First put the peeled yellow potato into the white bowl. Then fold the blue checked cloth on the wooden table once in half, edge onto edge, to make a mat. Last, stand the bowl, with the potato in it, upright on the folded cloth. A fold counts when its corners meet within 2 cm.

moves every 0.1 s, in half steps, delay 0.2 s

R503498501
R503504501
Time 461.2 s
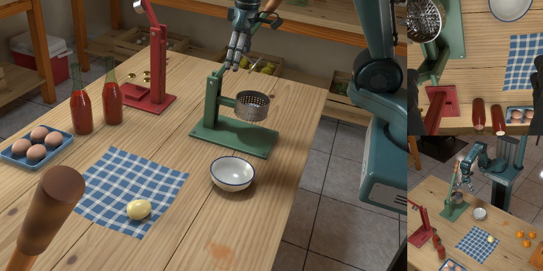C535 R527601477500600500461500408106t500437622i510562623m490562623e582540461

R502516499e500516500
R504530498e500534500
R504540500e500544500
R503550501e498544501
R503548501e498542501
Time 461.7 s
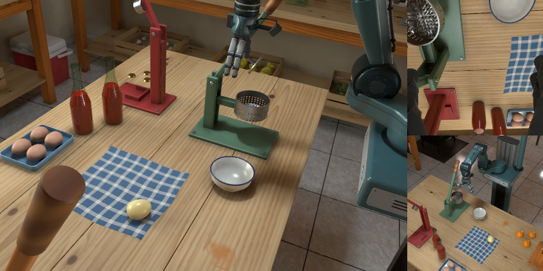C535 R527606477501600500461500408106t500437622i510562623m490562623e582543461

R503544501e498540501
R502540499e500540500
R502536499e500540500
R503534501e500540500
R503538501e500540500
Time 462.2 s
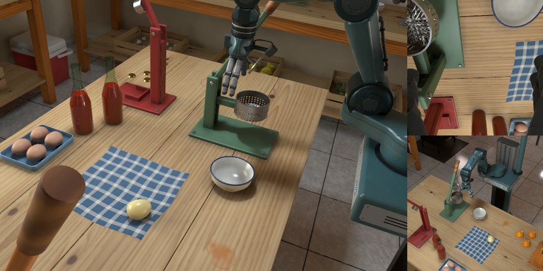C535 R527619477500600500461500408106t500437622i510562623m490562623e582555461

R502538499e500540500
R502530499e500540500
R504516500e500530500
hold
hold
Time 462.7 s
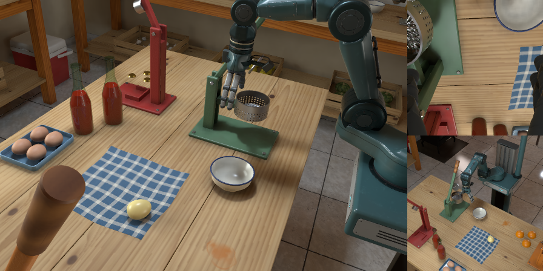C535 R527628477501600500461500408106t500437622i510562623m490562623e582566461

hold
hold
R499500498t500501500i500499500m500499500
R493502483501498502500t500505500i500495500m500495500
R483506464501494502500
R470510441499492503500t500504500i500496500m500496500
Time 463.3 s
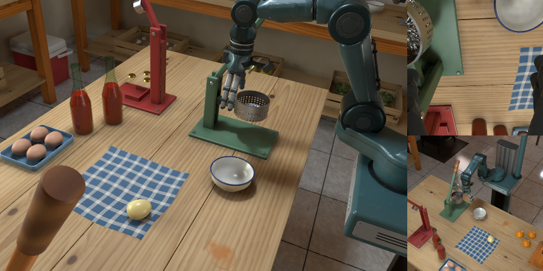C535 R527628477501600500461500408106t500437622i510562623m490562623e582567461

R458514424500490504500t500503501
R451516416500486506500t500512503i500491502m500491502
R448518415500486506500t500502500i500498500m500498500
R445520417500486506500t500509501i500493501m500493501
R443522419500484506500t500497499i500501499m500501499
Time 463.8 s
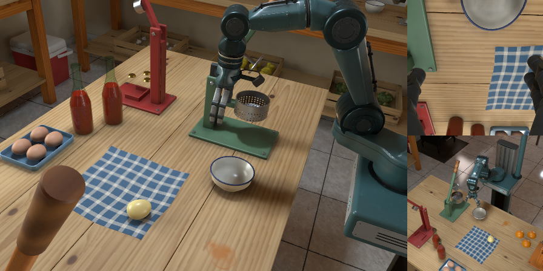C535 R517631461497600500469499405096t500445624i510555624m490555624e576568454

R440524423500484506500t500495498i500504499m500504499
R438526426500484506500
R433528432500482506500
R431530435501482508500
R428532441501482508500
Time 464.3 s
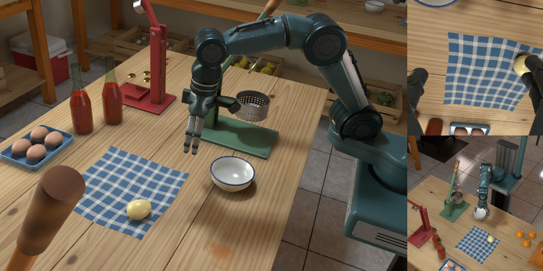C535 R500638438493600500483499401096t500445623i510555624m490555624e561574443

R427536443501480508500
R429542447501482508500
R435546453501484508500
R455550469500488506500
R475548486
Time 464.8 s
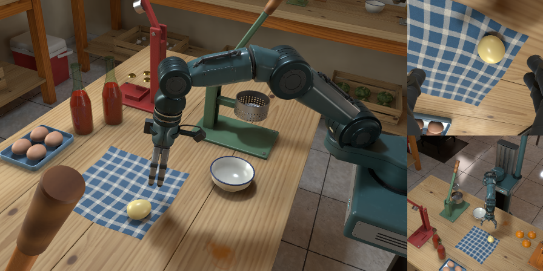C535 R479648422487599500501500400098t500443622i510556623m490556623e544589431

R492528497499498503500
hold
hold
hold
R503500501
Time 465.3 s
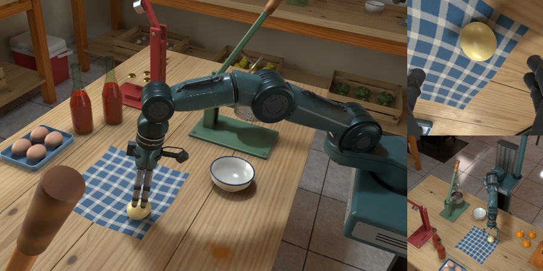C535 R472658417484599499507500400098t500443622i510556623m490556623e538599427

hold
R503506501t500506500i500496500m500496500
R500520500
R499534498i500496500m500496500
R499542498t500502500i500496499m500496499
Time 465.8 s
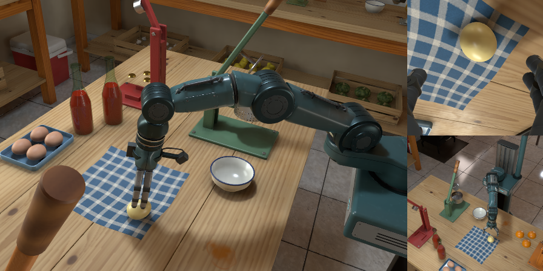C535 R472659417484599499507500400093t500446622i510554624m490554624e538599427

R497546499t500502500i500496499m500496499
R497546499499500498500i500496500m500496500
R497542497t500502500i500495500m500495500
R499534498t500503500i500494500m500494500
R502522499t500503500i500495500m500495500
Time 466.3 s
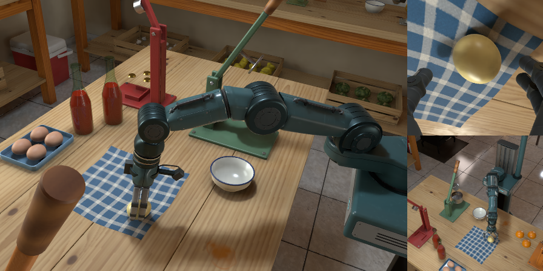C535 R470672416485599499507500400083t500451622i510547623m490547623e536606426

R503508501t500504500i500495500m500495500
Ri500494500m500494500
Rt500504500
Rt500504500i500495500m500495500
Rt500504500i500495500m500495500
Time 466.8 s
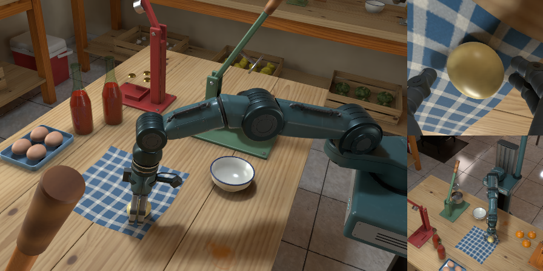C535 R469676416485599499506500400070t500455622i510539623m490539623e534610425

R505498502t500504500i500495500m500495500
R508496503500498500500t500504500i500495500m500495500
Rt500504500i500495500m500495500
Rt500504500i500495500m500495500
Rt500504500i500495500m500495500
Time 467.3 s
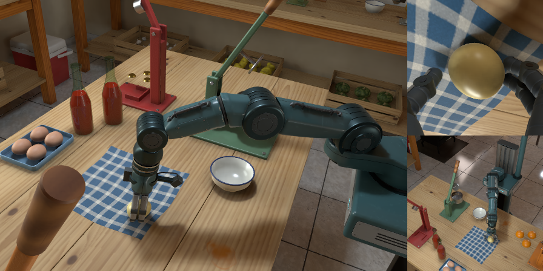C535 R470676416485599499507500400057t500461622i510533623m490533623e535609425

Rt500505500i500495500m500495500
Rt500505500i500495500m500495500
Rt500505500i500495500m500495500
Rt500500501i500495500m500501500
Rt500503500i500499500m500498500
Rt500507499i500497499m500496499
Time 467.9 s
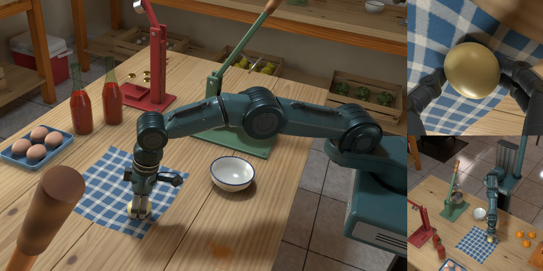C535 R470676416485599499507500400045t500467622i510526623m490527623e535609425

Rm500495499
Rt500507499i500495499m500495499
R504498500
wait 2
R508478503
R513458505500502500500
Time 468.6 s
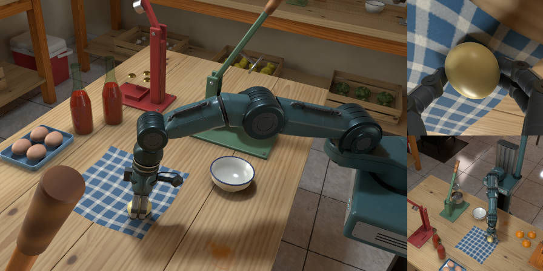C535 R470676416485599499507500400043t500468622i510525623m490526623e535609425

R522440511500506500500
R531430518500510500500
R542438524499518498500
R551454529498528496500
R553474530497534497500
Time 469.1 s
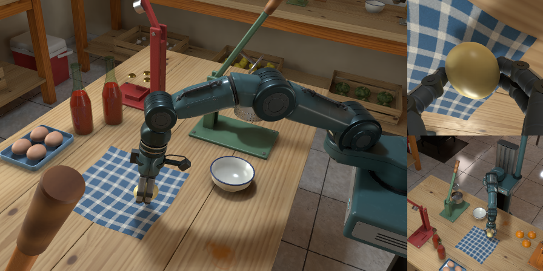C535 R475662419485599499501500400043t500468622i510525623m490526623e539598428

R553488528496534495500
R550494527498534494500e527476524
R548496528498534494500
R549498530498534496500
R550498527498534496500
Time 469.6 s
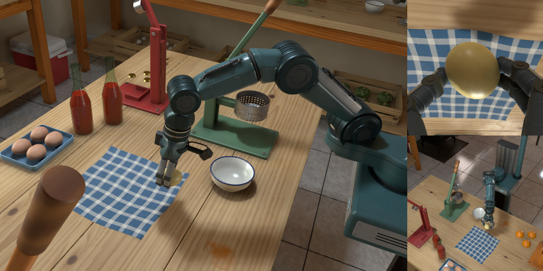C535 R488658426489599501470498405043t500469622i510525623m490526623e549586435

R550498527496534495500
R548498528496534495500
R548498528498534496500
R548498528498534496500
R550498527496534495500
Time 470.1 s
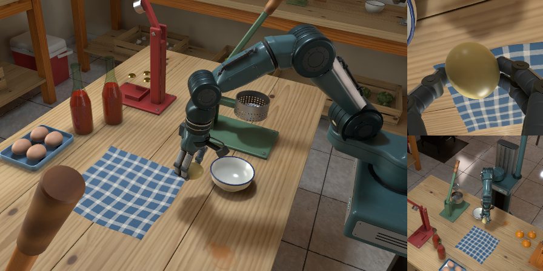C535 R501658434493600502441497419043t500469622i510525623m490526623e557578440

R550498527496534495500
R550498527498534494500
R551498529498534496500
R557504533498532496500
R562510535498528496500
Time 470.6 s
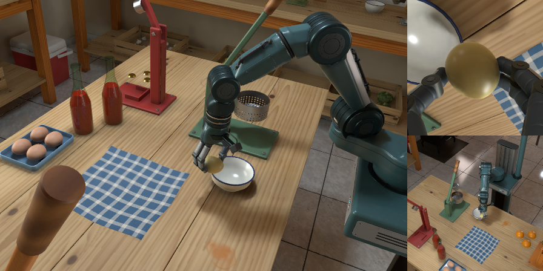C535 R514658441498600501418498443043t500469622i510525623m490526623e565573445

R557514533498518496500
R545514525499510498500
R525508514
hold
hold
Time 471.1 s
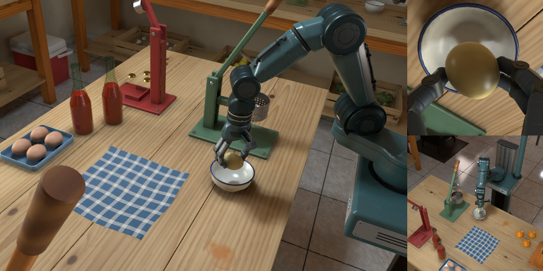C535 R528661449500600500409500460043t500469622i510525623m490526623e574569451

hold
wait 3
R501500502
hold
hold
hold
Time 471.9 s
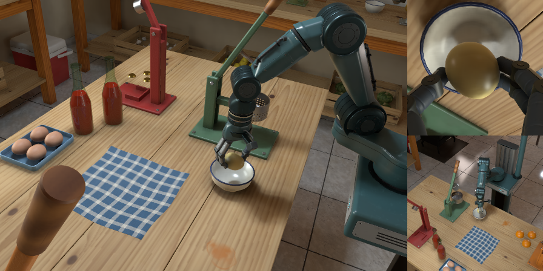C535 R528661449500600500409500459043t500469622i510525623m490526623e574569451

R503514501
R503532503
R503542503
R503542503
R503538503
R503532503
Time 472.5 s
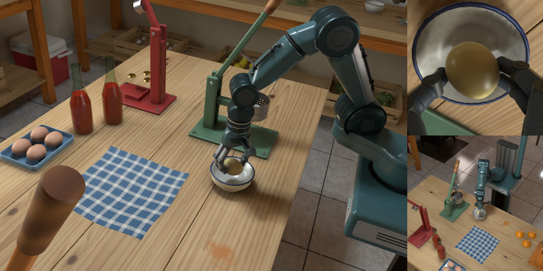C535 R528667449500600500409500459043t500469622i510525623m490526623e570571451

R503518501
R503504501
hold
hold
Rt500503500i500498500m500498500
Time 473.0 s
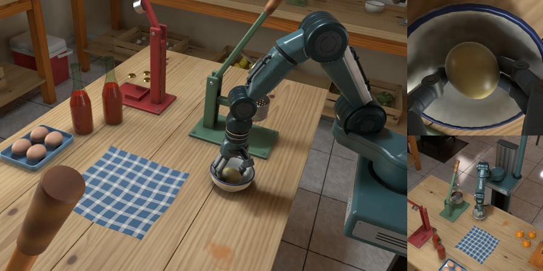C535 R528675450500600500409500459043t500469622i510525623m490526623e566574451

Rt500501500i500499500m500499500
Rt500498500i500501500m500502500
Rt500497500i500503500m500503500
Rt500496500i500504500m500504500
Rt500494500i500509500m500508500
Rt500497500
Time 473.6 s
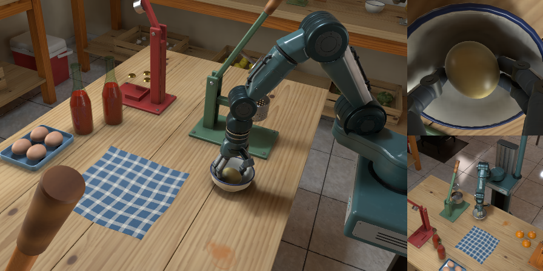C535 R528674450500600500409500459046t500466622i510526623m490527623e566574451

Rt500499500
Rt500501500m500504500
hold
R503488501m500501500
R503466501
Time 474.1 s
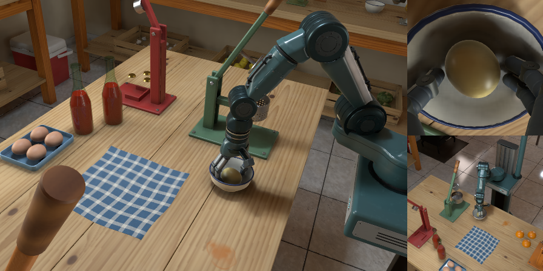C535 R528674450500600500409500459058t500462622i510535623m490535623e566574451

R503442501
R503426501
R504436500
R504468500
hold
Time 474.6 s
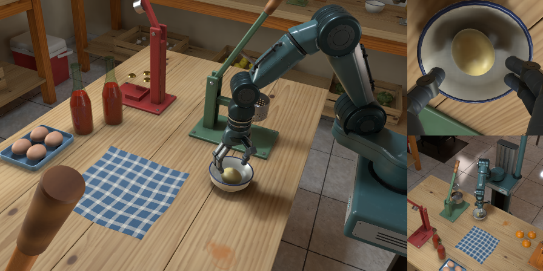C535 R528663450499600500409500459058t500463622i510535623m490536623e573570451

hold
hold
hold
R489500489498512501500t500504500i500496500m500496500
R474500478496526502500t500511500i500490500m500489500
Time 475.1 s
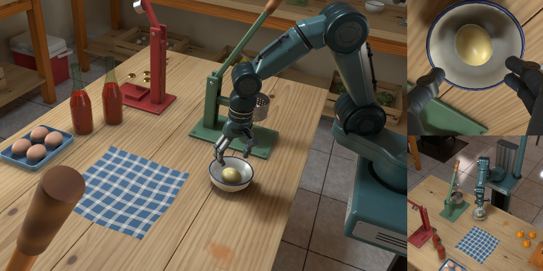C535 R528659450500600500409500459058t500463622i510535623m490536623e575568451

R465500473497534503500t500508499i500494499m500494499
R465500471497536503500t500502500i500498500m500498500
R466500470497536503500t500503500i500498500m500498500
R466498470497536503500t500514496i500489498m500489498
R465498471497536503500t500503500i500497500m500497500
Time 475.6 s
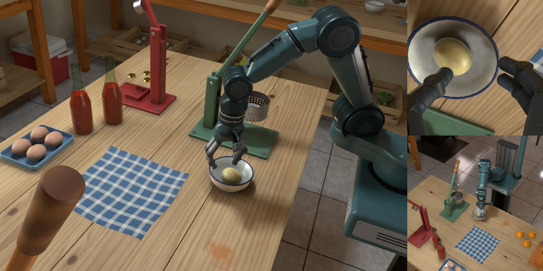C535 R521660444498600498402498482043t500471622i510529623m490529623e570570448

R465500471497536503500t500507498i500494499m500494499
R465500471497536503500t500496502i500502501m500502501
R466498470497536503500
R466498470497536503500
R467500472497536503500
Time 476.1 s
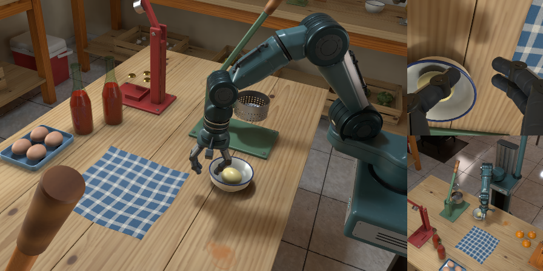C535 R510660436495600497401496516030t500478621i510522622m490523622e563573442

R467500472497536503500t500499500
R465498471497536503500
R465500471497536503500
R465500471498536505500
R466498470498536505500
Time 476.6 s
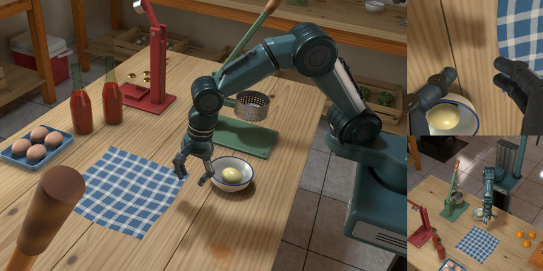C535 R500660427492600497413495549036t500475622i510524623m490524623e556577436

R466498470497536503500
R466500470497536503500
R465500471497536503500
R464500469497536503500
R460504466497536503500
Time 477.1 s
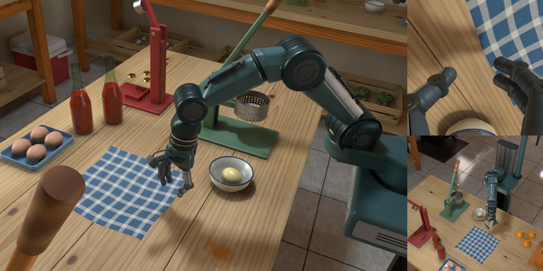C535 R490660419488599498435494576036t500474622i510524623m490524623e549582429

R451514459497534503500
R445524455497528503500
R454530461499518503500
R464528469
R481516484499502503500
